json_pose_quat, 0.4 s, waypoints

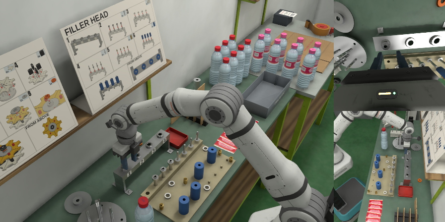R 500 -423 139, 0 0 -100, -79 -62 0, 40. Base. Camera 589 449 1084, -20 -75 -63, -96 27 -1
{"arm": {"position": [0.500, -0.423, 0.139], "rotation": [0.000, 0.899, -0.438, 0.001], "gripper": 0.040}, "base": [0.000, 0.000, 0.000]}

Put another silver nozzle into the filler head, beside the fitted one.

{"arm": {"position": [0.429, -0.382, 0.115], "rotation": [0.000, 0.899, -0.438, 0.000]}}
